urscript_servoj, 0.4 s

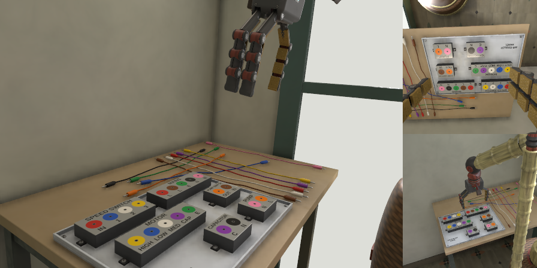R joints -44 -10 20 111 -7 52 40, 373 298 282, 15 2 -99, -14 99 -1, 132. Torso joints 171. Camera 107 736 316, 65 -73 -22, -74 -67 6
servoj([-0.7734, -0.1782, 0.3572, 1.9333, -0.1219, 0.9078, 0.7000])
rq_move(0)
set_torso([0.171])

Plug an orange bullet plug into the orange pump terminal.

servoj([-0.7729, -0.1841, 0.3507, 1.9252, -0.1200, 0.9278, 0.6962])
set_torso([0.137])
